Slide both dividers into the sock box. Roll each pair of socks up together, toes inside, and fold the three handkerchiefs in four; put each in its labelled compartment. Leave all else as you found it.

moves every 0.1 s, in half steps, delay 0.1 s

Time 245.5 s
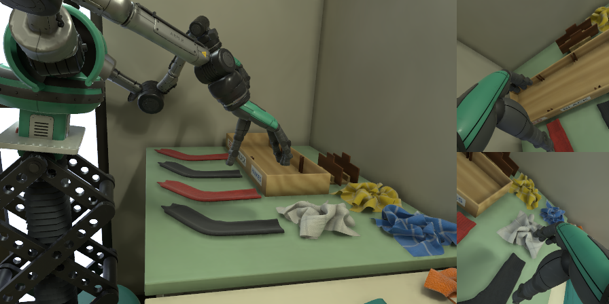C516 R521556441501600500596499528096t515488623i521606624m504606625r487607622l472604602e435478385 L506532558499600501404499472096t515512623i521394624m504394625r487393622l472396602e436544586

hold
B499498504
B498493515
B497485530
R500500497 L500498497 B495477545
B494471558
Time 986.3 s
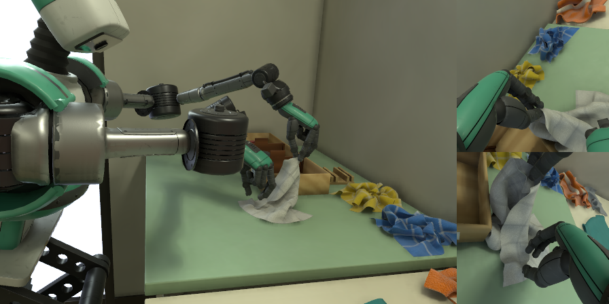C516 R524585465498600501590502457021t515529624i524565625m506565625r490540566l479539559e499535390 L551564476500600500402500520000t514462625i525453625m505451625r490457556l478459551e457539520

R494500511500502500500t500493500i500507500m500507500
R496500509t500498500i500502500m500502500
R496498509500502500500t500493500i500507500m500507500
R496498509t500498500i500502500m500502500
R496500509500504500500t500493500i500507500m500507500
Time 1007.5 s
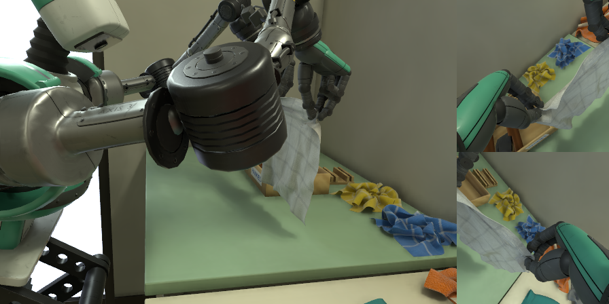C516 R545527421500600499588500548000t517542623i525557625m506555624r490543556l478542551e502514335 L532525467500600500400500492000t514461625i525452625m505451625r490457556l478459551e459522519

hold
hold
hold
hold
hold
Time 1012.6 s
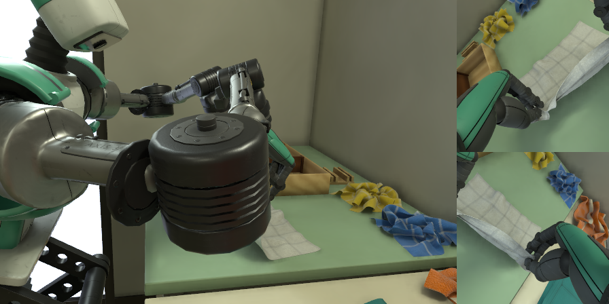C516 R520565411476597490590525536000t517542623i525557625m506554624r490543556l478542551e500528323 L506572455474596495405474482000t514461625i525452625m505451625r490457556l478459551e452540524

R526512509498502506500 L518508506
R524512508496502505500 L518508506499498504500
R525514506498502506500 L520508507498498506500
R524514508 L521508505500498507500
R527514507499502504500 L521508505498498506500
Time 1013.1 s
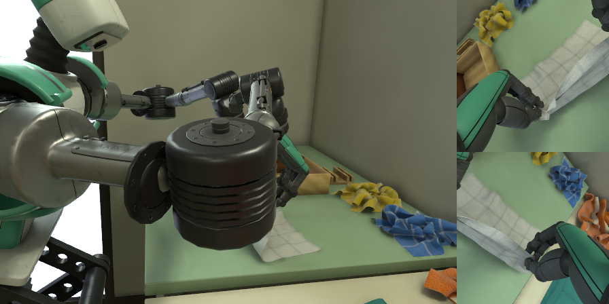C516 R526569413471595489589531534000t517542623i525557625m506554624r490543556l478542551e502529327 L511574457469595493407469481000t514461625i525452625m505451625r490457556l478459551e454541522

R524514508496502505500 L519508504499498504500
R522516507496502505500 L515510506499498504500
R520518507499502504500 L514514505499498504500
R518520506499502504500 L514516505499498504500
R518522503499502504500 L515516503499498504500
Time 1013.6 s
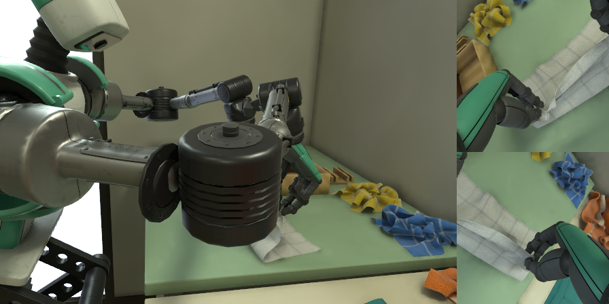C516 R532573415466593488588536532000t517542623i525557625m506554624r490543556l478542551e503531331 L516577458465593492409464480000t514461625i525452625m505451625r490457556l478459551e456542521

R516522505498502503500 L512516504499498504500
R518522506498502503500 L512518504499498504500
R518520506499502504500 L512518504499498504500
R518520506499504504500 L515516503499496504500
R518520503499504504500 L514514505499496504500
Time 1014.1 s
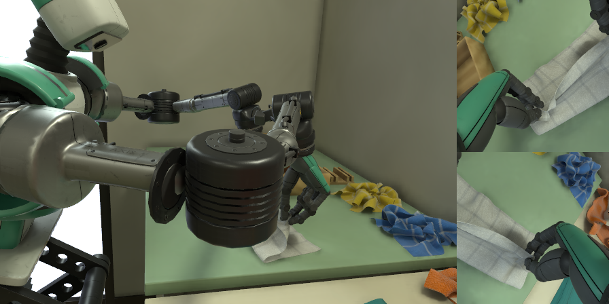C516 R536578416462592487587540530000t517542623i525557625m506554624r490543556l478542551e504533335 L519581459461592490411460478000t514461625i525452625m505451625r490457556l478459551e458543519

R518522503498502503500 L514514505499498504500
R516522505498502503500e505502514 L512516504499498504500
R516520505498502503500e504500515 L512516504499498504500e505500496
R512512504 L508510503
hold
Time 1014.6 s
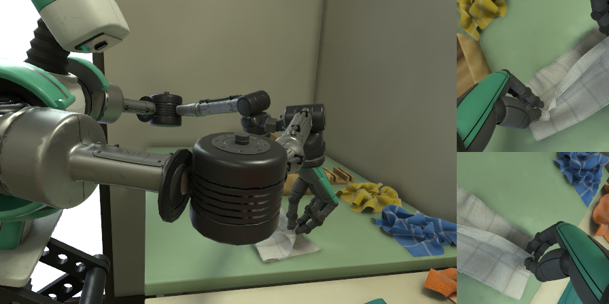C516 R541584417459590486586544527000t517542623i525557625m506554624r490543556l478542551e505535339 L522586460457590489413456477000t514461625i525452625m505451625r490457556l478459551e460545517

L498500499
hold
hold
hold
R504506501502502501500 L506504502500498500500
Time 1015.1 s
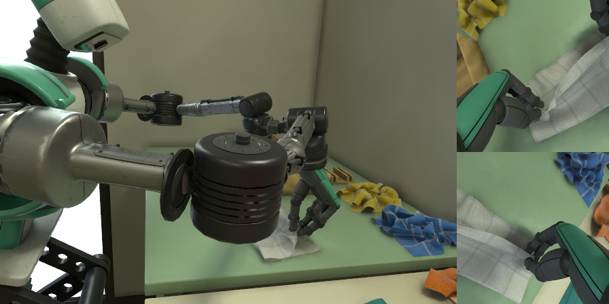C516 R541584418458590486586544527000t517542623i525557625m506554624r490543556l478542551e505535340 L523586460457590489413456477000t514461625i525452625m505451625r490457556l478459551e460544517

R512512501 L512510504
R516518505502504501500 L516516505500496500500
R516516505 L516516505
R510510503
L502504501
